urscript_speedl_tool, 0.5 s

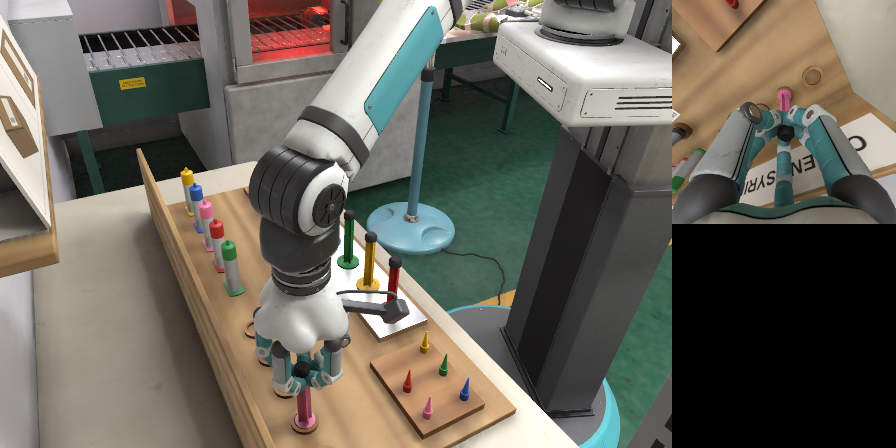R -32 483 391, 0 100 0, -89 0 -46, 6, tips 0 -10 143, 6 -3 141, 6 9 144, -6 9 143, -6 -3 141. Base. Camera 588, 1 56 83, 100 -1 0

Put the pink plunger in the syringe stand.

speedl(in_tool([-0.040, -0.021, -0.096, 0.04, 0.00, 0.00]), a=5)
rq_move(206)
set_thumb([0.000, 0.000, 0.000])
set_index([0.000, 0.000, 0.002])
set_middle([0.001, 0.001, 0.002])
set_ring([0.000, 0.000, 0.000])
set_little([-0.003, -0.002, 0.004])
set_base([0.000, 0.000, 0.000])
